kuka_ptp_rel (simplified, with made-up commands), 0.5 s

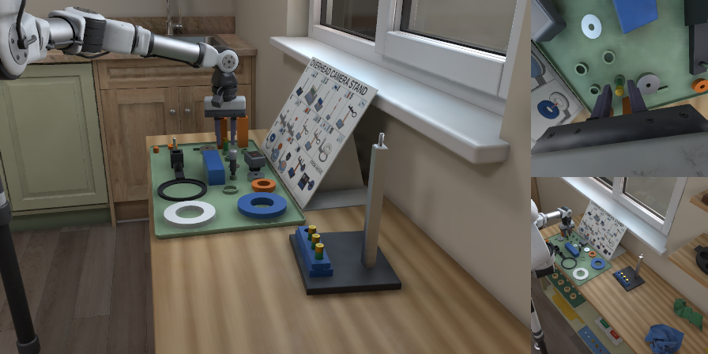R joints -89 88 106 65 85 75 -68, 586 534 47, 0 0 -100, -100 -3 0, 28. Torso joints 682. Base. Camera 630 -788 492, 5 92 -39, 100 -5 1

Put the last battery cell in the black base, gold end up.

GRIP(0.0)
